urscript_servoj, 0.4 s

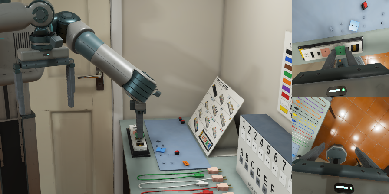R joints 100 15 -87 86 -81 97 -108, 625 -14 434, 0 0 -100, 0 -100 0, 128. L joints 66 17 129 128 -52 -82 91, 142 548 68, 0 0 -100, 92 -40 0, 39. Torso joints 820. Base. Camera 1716 -318 803, -83 47 -30, 49 87 1
servoj([1.7457, 0.2701, -1.5107, 1.5054, -1.4100, 1.6868, -1.8917]) # right
rq_move(0) # right
servoj([1.1520, 0.2929, 2.2463, 2.2414, -0.9134, -1.4382, 1.5825]) # left
rq_move(178) # left
set_torso([0.820])
set_base([0.000, 0.000, 0.0000])

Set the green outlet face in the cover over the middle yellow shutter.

servoj([1.1418, 0.2947, 2.2643, 2.2446, -0.8964, -1.4388, 1.5767]) # left
rq_move(190) # left
set_base([0.000, 0.000, -0.0002])
